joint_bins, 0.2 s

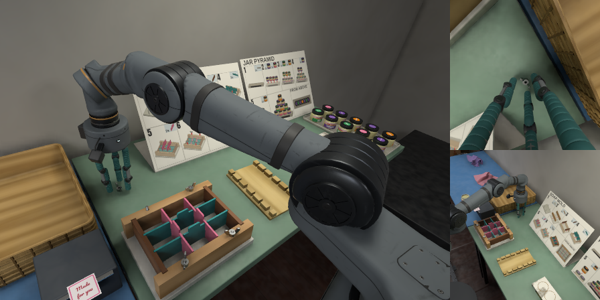R joints 17 -26 75 35 -24 84 -14, 721 33 26, 0 0 -100, 2 100 0, 40. Torso joints 728. Base. Camera 163 255 539, 52 -64 -57, -74 -67 8

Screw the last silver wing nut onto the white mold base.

128 127 131 128 129 124 130 79 128 128 128 128
